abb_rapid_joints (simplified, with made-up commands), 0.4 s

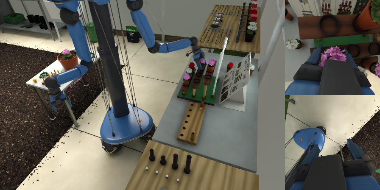R joints 52 -8 114 0 -105 -52, 266 -451 165, 0 0 -100, 0 -100 0, 94. L joints 76 12 85 21 -77 -47, 276 691 168, 42 24 -87, 50 -87 0, 68. Torso joints 778. Base. Camera 1402 -206 1097, -72 22 -66, 36 93 -8
T_ROB_R: MoveAbsJ [51.7,-8.5,113.6,0.0,-105.1,-51.7], v10, fine, tool0;
T_ROB_R: g_MoveTo 94.0;
T_ROB_L: MoveAbsJ [76.3,12.3,85.2,21.0,-77.4,-47.5], v10, fine, tool0;
T_ROB_L: g_MoveTo 67.8;
Set_torso [777.6];
Set_base [0.0,0.0,0.0];

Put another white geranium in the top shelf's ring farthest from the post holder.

T_ROB_L: MoveAbsJ [76.4,13.0,93.1,20.6,-85.5,-44.5], v150, fine, tool0;
Set_base [-0.1,-0.1,0.0];
